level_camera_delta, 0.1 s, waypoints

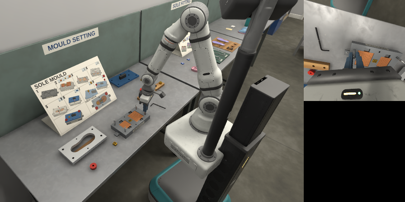R 13 809 892, -5 100 2, -35 0 -94, 9. Base. Camera 885, 4 64 77, 100 -6 0

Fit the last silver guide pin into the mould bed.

R500508500500502500491 B501500500
